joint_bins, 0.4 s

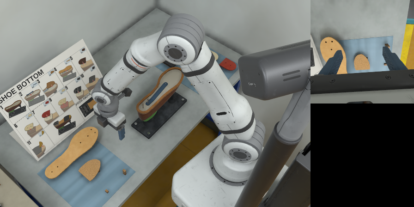R joints -29 28 120 -1 33 112, 450 216 161, -1 -1 -100, -99 -13 1, 84. Torso joints 531. Base. Camera -173 576 1272, 44 -40 -80, -67 -74 1

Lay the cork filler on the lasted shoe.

99 160 102 128 122 157 195 128 128 128 128
